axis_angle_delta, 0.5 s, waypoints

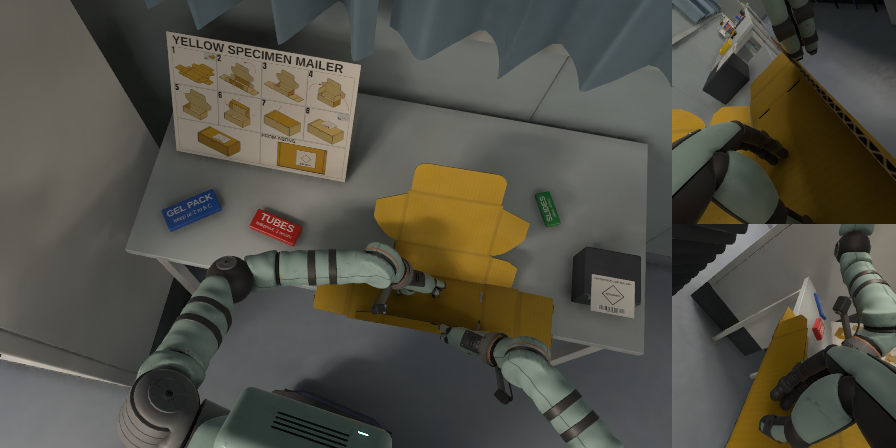R 407 -182 868, 26 5 -96, 1 100 6, 16, tips 13 25 104, 18 53 106, 3 54 105. L 481 -80 814, 0 -1 -100, -37 93 -1, 69, tips 12 1 105, 18 -78 106, 3 -82 105. Base. Camera 130 -23 2070, 33 13 -94, 37 -93 0

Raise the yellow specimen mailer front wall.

right position: 4.1 1.0 -1.2; rotation: 0.20 0.25 -0.95 17.2; thumb: 0.0 -0.1 0.0; index: 0.0 0.0 0.0; middle: -0.1 0.0 0.0
left position: 0.0 0.1 -0.8; rotation: 0.77 0.64 0.01 0.6; gripper: 6.4; thumb: 0.1 -0.3 0.0; index: 0.0 0.0 0.0; middle: 0.0 0.2 0.0
base: 0.0 0.0 0.0
